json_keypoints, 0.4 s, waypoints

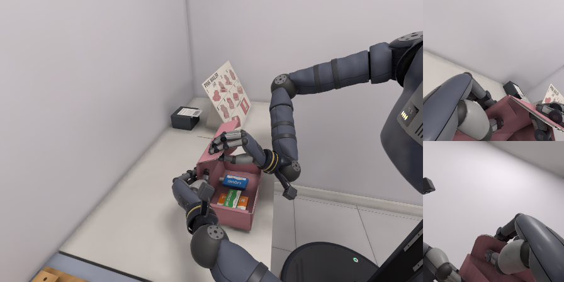R 534 65 225, 95 30 -10, 10 3 99, 0, tips 17 41 123, 20 53 125, 5 51 125, -12 50 122, -28 51 109. L 579 71 160, -6 -99 -14, -100 6 0, 2, tips 14 -27 123, 20 -44 123, 4 -45 124, -13 -46 121, -29 -49 108. Base. Camera 413 461 543, 25 -79 -56, -96 -28 -4
{"right": {"points": [419.9, 29.1, 237.4, 532.7, 64.9, 215.2, 534.7, 65.4, 235.1], "thumb": [16.5, 40.6, 122.6], "index": [20.5, 52.9, 125.3], "middle": [5.2, 51.4, 124.5], "ring": [-12.3, 49.6, 121.8], "little": [-28.2, 50.8, 109.4]}, "left": {"points": [585.7, 189.6, 176.7, 567.6, 71.6, 159.9, 589.9, 70.3, 160.0], "thumb": [13.6, -27.2, 123.1], "index": [19.6, -44.1, 123.4], "middle": [4.1, -44.9, 124.0], "ring": [-12.9, -46.4, 120.9], "little": [-28.8, -48.6, 108.4]}, "base": [0.0, 0.0, 0.000]}

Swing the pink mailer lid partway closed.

{"right": {"points": [423.3, 29.4, 213.4, 538.2, 63.9, 203.0, 538.0, 64.7, 223.3], "thumb": [14.8, 62.6, 112.7], "index": [19.9, 34.1, 116.7], "middle": [5.0, 42.0, 119.4], "ring": [-11.5, 44.9, 119.6], "little": [-27.1, 48.0, 108.4]}, "left": {"points": [585.4, 189.7, 177.7, 568.2, 71.7, 161.2, 588.2, 70.5, 161.1], "thumb": [16.2, -53.8, 113.3], "index": [19.3, -36.2, 119.5], "middle": [6.1, -30.3, 113.8], "ring": [-11.5, -41.5, 118.4], "little": [-27.6, -48.6, 108.4]}, "base": [-0.8, 0.0, -0.001]}
